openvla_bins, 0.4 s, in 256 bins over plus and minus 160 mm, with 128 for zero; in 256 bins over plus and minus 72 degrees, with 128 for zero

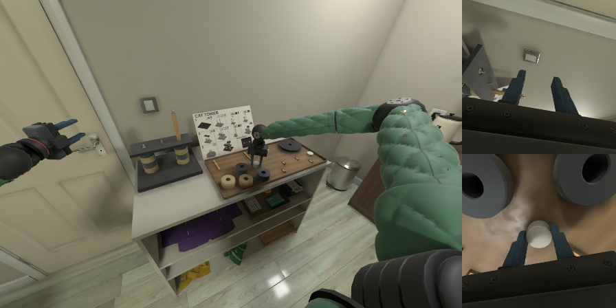R 154 57 941, 0 83 56, -96 -17 24, 39. L -568 -93 566, 6 -57 82, 0 -82 -57, 44. Base. Head -22 34. Camera 1466, 0 -82 -57

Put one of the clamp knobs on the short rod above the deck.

95 97 99 129 120 123 67 129 128 127 128 128 128 101 128 128 128 128 128
